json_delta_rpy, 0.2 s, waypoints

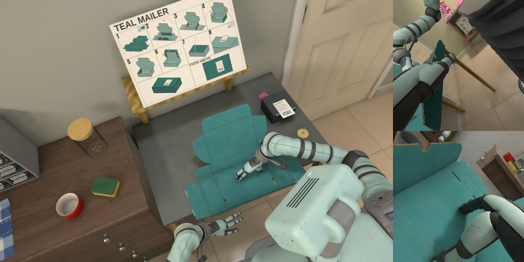R 453 -32 772, 1 2 -100, 2 100 2, 81, tips 14 -9 103, 18 90 104, 6 92 104. L 290 164 773, 4 -17 -98, -17 97 -17, 25, tips 46 -87 62, 22 -121 81, 0 -128 86. Base. Camera 41 224 1876, 54 -10 -84, -35 -93 -12

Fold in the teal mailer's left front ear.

{"right": {"position": {"x": -1.5, "y": -0.1, "z": -8.0}, "rotation": {"roll": -0.2, "pitch": 0.4, "yaw": 0.3}, "grip": 0.90, "thumb": {"thumb_x": 0.8, "thumb_y": 3.6, "thumb_z": 1.0}, "index": {"index_x": -0.1, "index_y": 0.0, "index_z": 0.7}, "middle": {"middle_x": 0.5, "middle_y": -4.2, "middle_z": 1.3}}, "left": {"position": {"x": 3.8, "y": 31.8, "z": 13.4}, "rotation": {"roll": 4.4, "pitch": 1.2, "yaw": -5.2}, "thumb": {"thumb_x": -0.6, "thumb_y": -0.5, "thumb_z": 0.4}, "index": {"index_x": 0.0, "index_y": -1.1, "index_z": -0.9}, "middle": {"middle_x": 4.4, "middle_y": -0.7, "middle_z": -0.8}}, "base": {"forward": -0.1, "left": 0.2, "turn_left": 0.0}}
